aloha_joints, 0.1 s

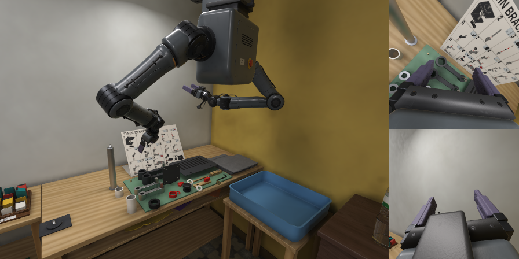R joints -44 20 -10 138 19 20 3, 376 -237 1325, 92 8 39, 6 -100 6, 94. L joints 36 44 -87 108 -7 -55 -71, 429 116 991, 56 -16 -81, 12 -96 27, 94. Torso joints 756. Base. Camera -407 881 1394, 53 -81 -26, -83 -55 2
[0.627, 0.770, -1.519, 1.892, -0.117, -0.963, -1.248, 1.00, -0.760, 0.343, -0.175, 2.405, 0.325, 0.343, 0.052, 1.00, 0.756, 0.000, 0.000, 0.000]

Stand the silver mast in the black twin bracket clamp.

[0.785, 0.764, -1.598, 1.818, -0.313, -0.790, -1.166, 1.00, -0.760, 0.343, -0.175, 2.405, 0.325, 0.343, 0.052, 1.00, 0.756, 0.000, 0.000, 0.000]
